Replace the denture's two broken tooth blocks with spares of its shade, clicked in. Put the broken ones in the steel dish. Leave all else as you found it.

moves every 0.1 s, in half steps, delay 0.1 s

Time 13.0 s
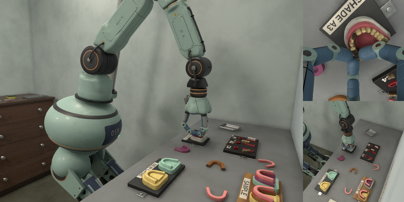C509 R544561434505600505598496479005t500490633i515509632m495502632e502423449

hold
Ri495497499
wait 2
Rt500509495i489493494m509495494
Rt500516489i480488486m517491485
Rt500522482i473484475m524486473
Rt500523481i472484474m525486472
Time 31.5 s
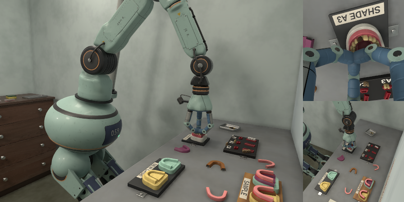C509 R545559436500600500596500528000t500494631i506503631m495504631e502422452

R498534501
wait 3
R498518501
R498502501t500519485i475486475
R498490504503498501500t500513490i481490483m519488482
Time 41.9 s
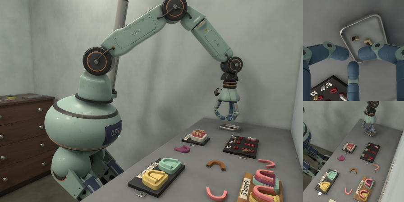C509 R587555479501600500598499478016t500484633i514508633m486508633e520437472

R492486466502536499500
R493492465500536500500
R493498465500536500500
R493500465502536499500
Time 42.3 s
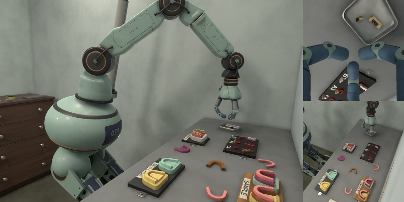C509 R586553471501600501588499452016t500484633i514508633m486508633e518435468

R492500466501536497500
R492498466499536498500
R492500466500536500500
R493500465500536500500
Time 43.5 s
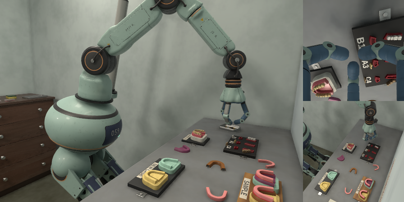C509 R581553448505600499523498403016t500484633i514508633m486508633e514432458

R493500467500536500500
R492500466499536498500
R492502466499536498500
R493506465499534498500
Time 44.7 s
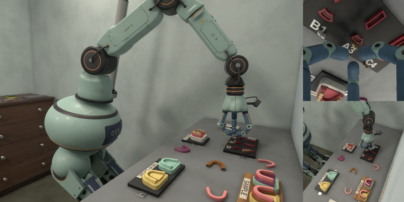C509 R577559431504600495466496406016t500484633i514508633m486508633e515435451

hold
R500502500500496500500
R500506500500490500500
R502510499500484500500
R502512499500482500500
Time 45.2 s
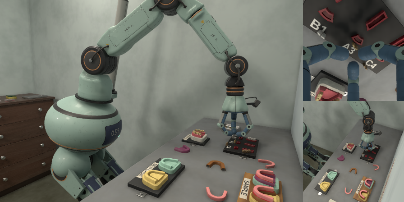C509 R577560432505600495471496404016t500484633i514508633m486508633e515436451

R502514499500484500500
R500514500500488500500
R500516500
R500518500500498500500
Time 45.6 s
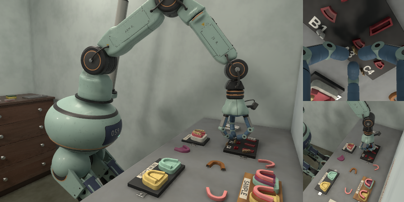C509 R578563431505600495481496402016t500484633i514508633m486508633e516438451

R500512500
hold
hold
Rt500505500i495497500m504498500
hold
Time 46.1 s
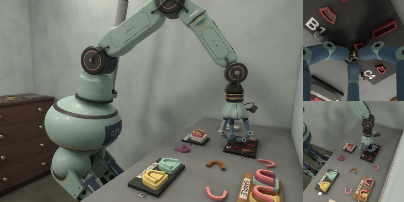C509 R577565431505600495482496402016t500484633i514508633m486508633e517438450

Rt500505500m505498500
Rt500505500i495497500m505497500
Rt500505500i495497500m504497500
Rt500500499i499499499m501499500
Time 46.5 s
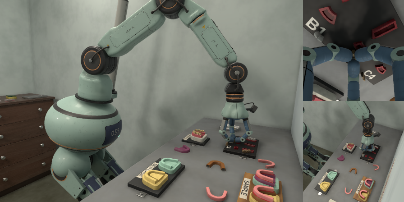C509 R578565431505600495482496402004t500490634i509505634m491505634e517438450

Rt500502497i496497495m503498496
Ri495497495m504498496
R500502500
Rt500502499i497498498m502499499
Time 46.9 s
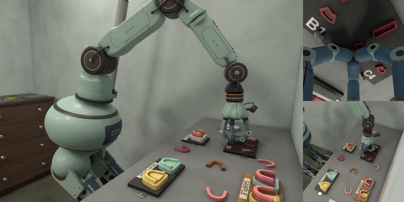C509 R578565431505600495482496402004t500489633i509505633m492505632e517438450

hold
hold
R500500500
R500496500
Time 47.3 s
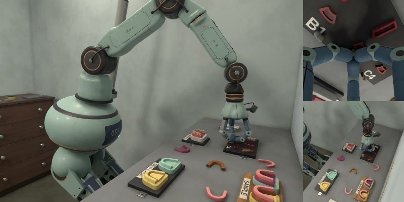C509 R577565431505600495482496402004t500490633i509505633m492505632e517438450

R500492500
R500488500
R500486500
R500484500
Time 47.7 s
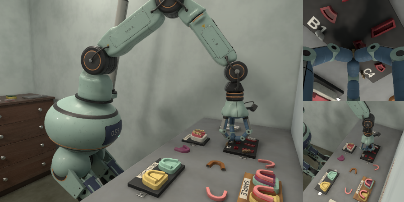C509 R577563431505600495482496402004t500490633i509505633m492505632e516437451

R500488500
hold
hold
hold
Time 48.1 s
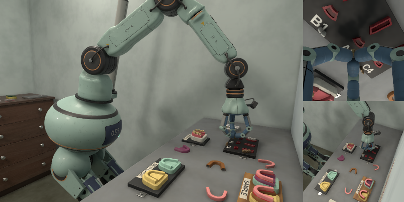C509 R577561431505600495482496402004t500490633i509505633m492505632e515436451

R489488504501496502500
R473476509501492502500
R451468515503488501500
R429468520504484502500
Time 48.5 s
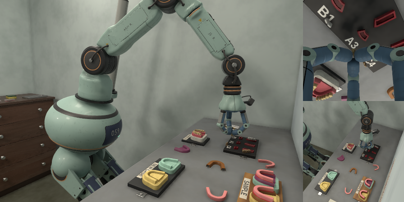C509 R572557433505600497487497401004t500490633i509505633m492505632e511431452

R413476525505480504500
R406488529506476506500
R408498528504476507500t500503498i497496497m502500499
R416502526503480505500
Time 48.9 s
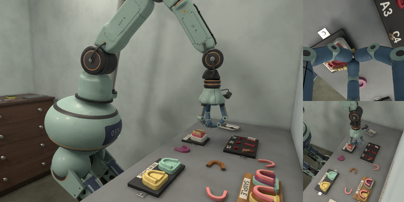C509 R552553439502600500504500400004t500490633i509505633m492505632e501420454

R435502519503484505500i496496497
R457504513502488503500
R476510507
R490514503501498502500
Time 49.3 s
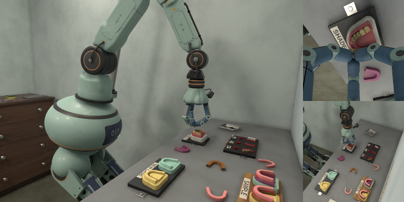C509 R541554442500600502513502401004t500490633i509505633m492505632e497417455

R498510501i497497497m501500499
R500504500m501500500
hold
hold
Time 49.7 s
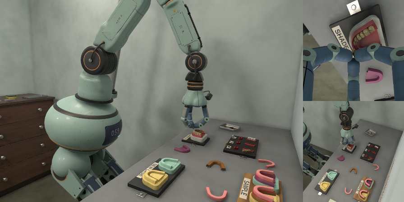C509 R541556443500600502513502401004t500490633i509505633m492505633e498418455

R499510498
R497518499
R502514499
R505508497
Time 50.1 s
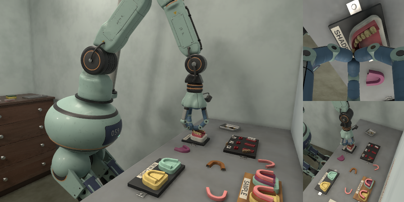C509 R541558442500600502513502401004t500490633i509505633m492505633e500420454

R505506497
R502508499
Rm501500499
hold
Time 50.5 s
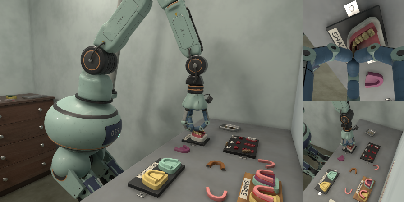C509 R541559442500600502513502401004t500489633i509505631m492504633e500420454

hold
R500502500t500502499i499498500
Rt500499500i499500500m500500501
Rt500498500i502501500m498501500
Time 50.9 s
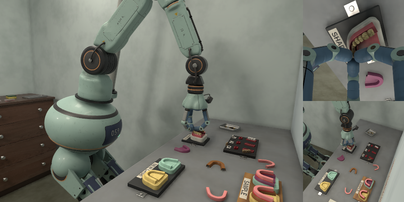C509 R541559442500600502513502401004t500489633i509505631m491505633e500420454

R500500500t500495500i504502500m496502500
Rt500495500i506504501m494503500
R500498500i506504502
R500494500498498501500i503502501m497502500
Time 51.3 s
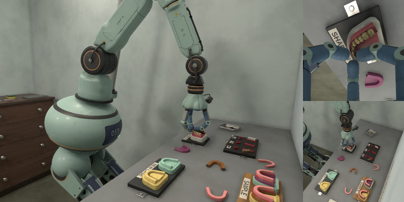C509 R541559442500600502513502401015t500484633i514508632m487507633e500420454

R500492500
R503492501497500499500
R503492501
R500496500498500501500
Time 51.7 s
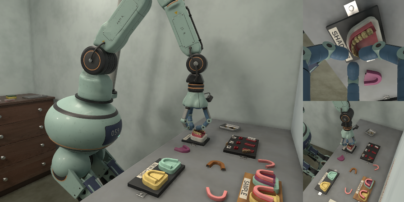C509 R542557442500600500514500401017t500484633i515509632m486508633e499419455

R500500500
hold
hold
R502500499t500506500i496498501m505498500
R503498501
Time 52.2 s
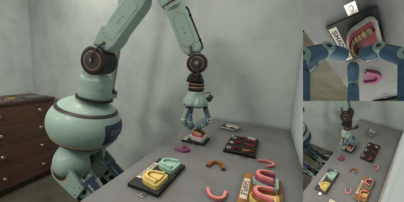C509 R542557442499600500514500401016t500485633i514508632m486508633e499419455

R503500501i496498500
R503500501t500505500i495497500m504497500
R503502501t500505500i495497500m504497500
Rt500505500m504497500
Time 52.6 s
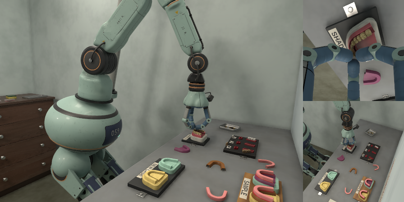C509 R542557442499600500514500401003t500492633i509505633m492505633e500419455

R500504500t500504500i495497500m505497500
R500508500t500502498i497498498m503499498
R500510500t500504498i496497497m504498497
R500512500t500507495i491494493m509495493
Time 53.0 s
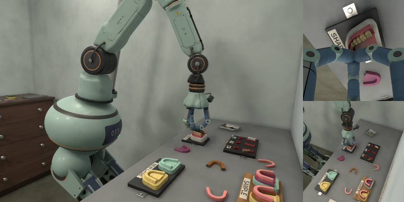C509 R542558442499600500514500401000t500493633i507504633m493505633e500420455

R500516500t500515489i482489483m519489483
R500520500t500521482i475485471m526484472
R500524500t500521482i474484470m526484471
R500528500m526484472
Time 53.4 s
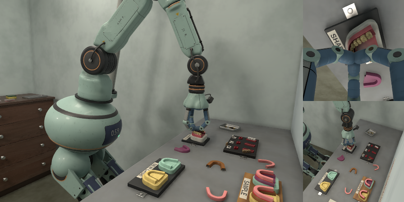C509 R542559442499600500514500401000t500495631i506505631m494504631e501421455

R500530500i475484472
R500532500
R500534500
hold
Rt500520484m526484473
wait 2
R500522500
R500508500i475484473m525485474
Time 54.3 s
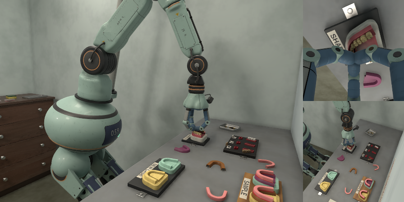C509 R542559442499600500514500401000t500495631i506505631m494504631e501421455

R500492500t500510491i484490484m516490484
R500474500t500489500i505502497m495502498
R500462500t500478502i521511502m479511502
R500460500t500475504i523513503m477513503
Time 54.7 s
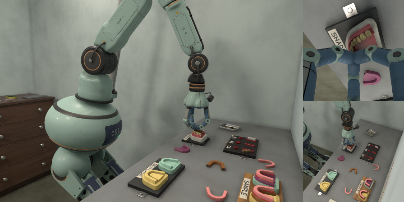C509 R542555442499600500514500401001t500491630i507504630m493504630e498418456

R500466500t500480503
R500476500499500498500
R500488500
hold
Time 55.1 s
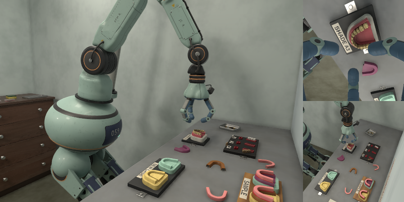C509 R542548442500600500514500401049t500467634i528517634m472516634e494415457

hold
hold
hold
hold
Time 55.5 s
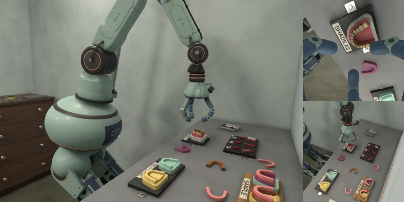C509 R542548442500600500514500401050t500467634i528517634m471516634e494415457

hold
hold
hold
hold
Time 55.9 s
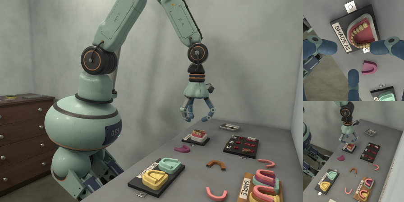C509 R542548442500600500514500401050t500467634i528517634m471516634e494415457

done
